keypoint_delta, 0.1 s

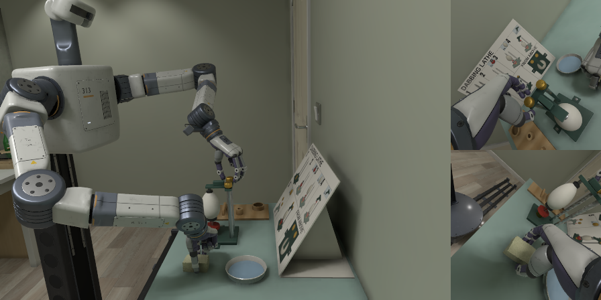R -109 518 828, 0 100 0, 11 0 99, 52, tips 15 13 125, 24 80 126, 6 80 125, -10 40 67, -22 39 60. L -8 340 1024, 0 100 0, -86 0 51, 35, tips 15 -22 124, 24 -72 125, 6 -72 125, -10 -40 66, -21 -39 59. Base. Camera 1340, -2 24 97, 100 6 0

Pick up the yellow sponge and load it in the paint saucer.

R500500500502500520497500480t500511500i500488500m500488500r500501499l500500500 L500500500504500498496500502t500500500i500500500m500500500r500500500l500500500 B500500500
